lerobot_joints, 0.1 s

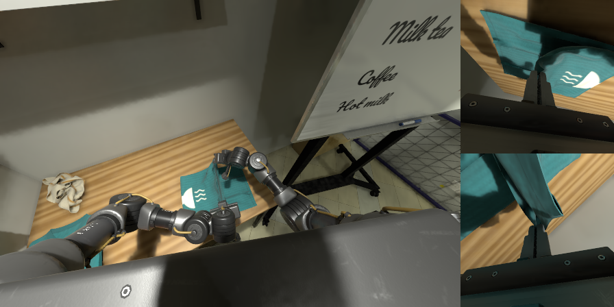R joints 19 3 -26 84 -35 -52 69, 575 -6 132, 49 47 -73, -7 86 50, 2. L joints 39 9 -108 113 14 -99 102, 329 -21 134, 54 -7 -84, -8 99 -14, 3. Torso joints 935. Base. Head -9 54. Camera 122 -11 820, 57 -9 -81, -15 -99 0
{"right_j1.pos": 19.2, "right_j2.pos": 2.9, "right_j3.pos": -25.8, "right_j4.pos": 84.0, "right_j5.pos": -35.4, "right_j6.pos": -51.5, "right_j7.pos": 69.2, "right_grip.pos": 2, "left_j1.pos": 39.0, "left_j2.pos": 9.2, "left_j3.pos": -107.7, "left_j4.pos": 113.0, "left_j5.pos": 14.0, "left_j6.pos": -98.5, "left_j7.pos": 102.1, "left_grip.pos": 3, "t1.pos": 934.8, "forward.pos": 0.0, "left.pos": 0.0, "turn_left.pos": 0.0, "pan.pos": -8.6, "tilt.pos": 54.5}

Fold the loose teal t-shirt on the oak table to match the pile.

{"right_j1.pos": 20.5, "right_j2.pos": 1.0, "right_j3.pos": -27.4, "right_j4.pos": 81.8, "right_j5.pos": -35.1, "right_j6.pos": -51.2, "right_j7.pos": 67.9, "right_grip.pos": 0, "left_j1.pos": 39.7, "left_j2.pos": 10.4, "left_j3.pos": -108.7, "left_j4.pos": 114.1, "left_j5.pos": 14.5, "left_j6.pos": -99.7, "left_j7.pos": 104.6, "left_grip.pos": 5, "t1.pos": 934.8, "forward.pos": 0.0, "left.pos": 0.0, "turn_left.pos": -1.9, "pan.pos": -8.6, "tilt.pos": 54.4}
